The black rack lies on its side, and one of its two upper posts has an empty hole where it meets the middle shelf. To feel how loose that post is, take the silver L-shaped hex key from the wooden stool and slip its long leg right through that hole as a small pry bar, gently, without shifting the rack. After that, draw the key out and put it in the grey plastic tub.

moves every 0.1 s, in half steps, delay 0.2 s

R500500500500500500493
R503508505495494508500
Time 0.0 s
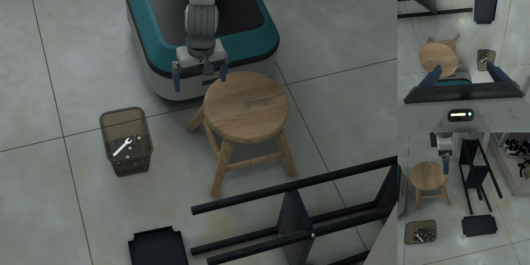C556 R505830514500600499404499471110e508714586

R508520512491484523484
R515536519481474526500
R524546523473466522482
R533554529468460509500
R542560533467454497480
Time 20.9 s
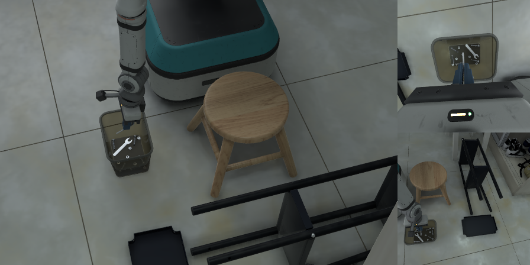C556 R450922540483599496475499597003e467774558

R497594502
R498588501
R498574501500502500500
R498558501
R499540498
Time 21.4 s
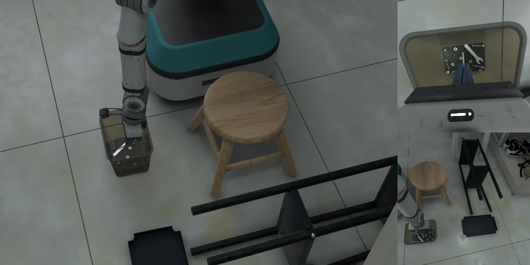C556 R449946541483599497477499597003e466796556

R499526498
R499512498
hold
hold
hold
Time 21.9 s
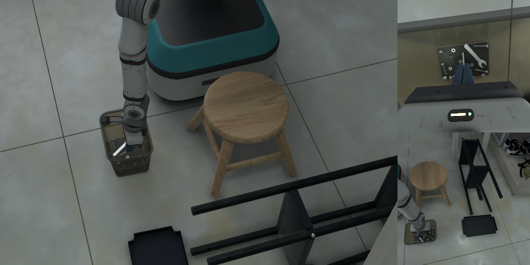C556 R449951541483599496477500597003e466802556

R500500500500500500522
hold
hold
hold
hold
hold
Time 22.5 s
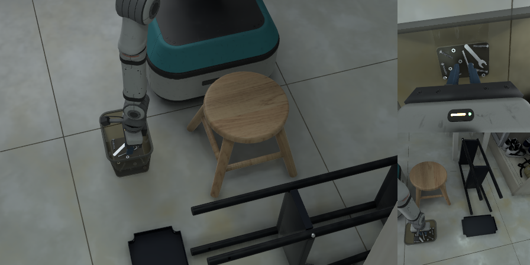C556 R449951541483599496477500597025e466802556

R500486500
R500466500
R500440500
R500420500
R500404500
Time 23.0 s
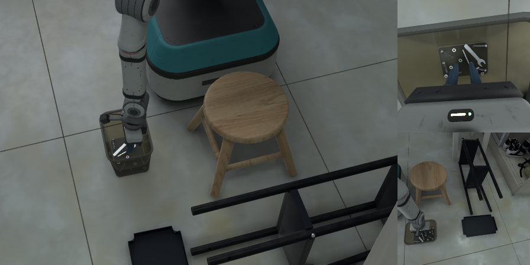C556 R449945541483599496477500597025e465796556

R500396500
R500396500
R500404500
R501422502
R501440502
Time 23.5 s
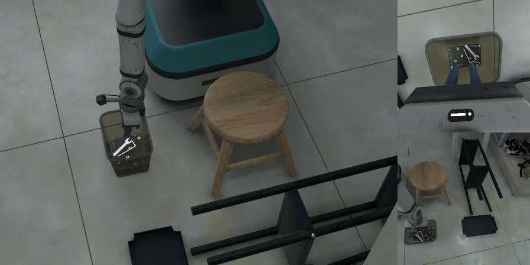C556 R449920541483598496477500597025e467771558

R501462502
R501482502
hold
hold
hold
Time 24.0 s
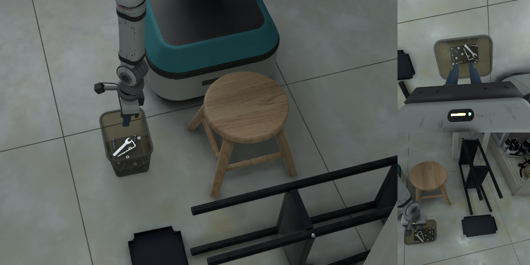C556 R449911541483598496477500597025e468763560

hold
hold
hold
hold
hold
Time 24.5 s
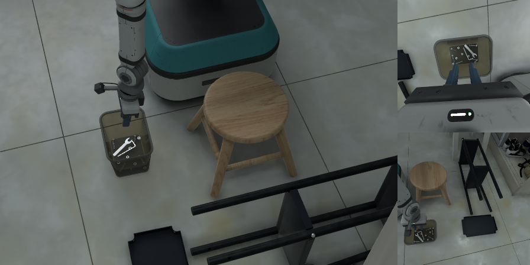C556 R449911541483598496477500597025e468763560

hold
hold
hold
hold
hold
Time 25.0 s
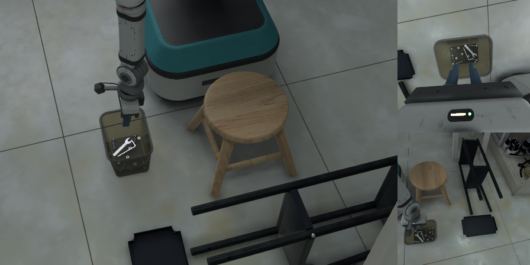C556 R449911541483598496477500597025e468763560

done
